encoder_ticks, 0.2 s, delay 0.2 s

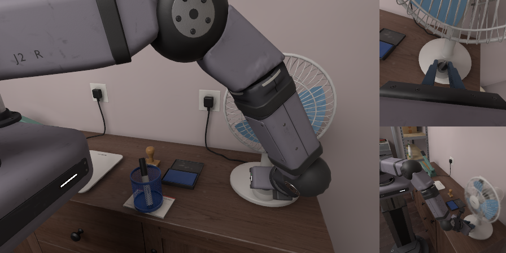R joints -29 72 74 -102 -48 44, 450 442 56, -14 75 -64, 98 19 1, 31. Torso joints 891. Camera 397 -106 452, -27 88 -40, 96 29 -1
1719,2868,2894,888,1500,2549,31,891

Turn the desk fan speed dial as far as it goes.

1660,2791,3146,1408,1581,2259,21,891
